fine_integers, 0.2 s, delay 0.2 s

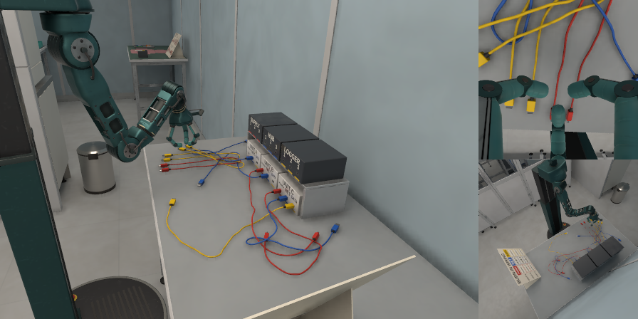R 443 118 75, 8 -15 -99, -50 -86 9, 28, tips 0 -22 137, 19 11 137, -19 11 137. Base. Camera -25 -1034 596, 48 77 -42, 85 -52 3
44330,11798,7480,29172,-7664,1802,2817,0,-2249,13687,1927,1112,13657,-1941,1121,13692,0,0,0

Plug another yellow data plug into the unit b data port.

46162,22640,4669,26517,-6029,5367,2831,0,-2263,13691,1917,1149,13651,-1932,1158,13685,-2,0,-1
